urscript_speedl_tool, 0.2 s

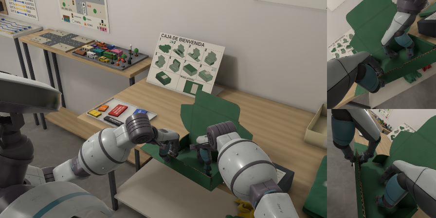R 151 868 998, 2 100 1, -15 -1 99, 48, tips 21 24 153, 30 92 154, 6 92 154. L 14 845 1009, 7 100 7, -60 10 -80, 2, tips 22 -49 151, 30 -72 154, 6 -72 153. Base. Camera 898, -1 52 85, 100 1 0

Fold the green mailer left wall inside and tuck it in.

speedl(in_tool([0.004, -0.006, 0.090, 0.01, 0.00, -0.02]), a=5) # right
rq_move(154) # right
set_thumb([0.000, 0.000, 0.000]) # right
set_index([0.000, 0.000, 0.000]) # right
set_middle([0.000, 0.000, 0.000]) # right
speedl(in_tool([0.000, 0.005, 0.000, -0.02, -0.02, -0.02]), a=5) # left
rq_move(255) # left
set_thumb([0.000, 0.022, 0.014]) # left
set_index([-0.001, -0.020, 0.008]) # left
set_middle([0.000, 0.000, 0.000]) # left
set_base([0.000, 0.000, 0.00])
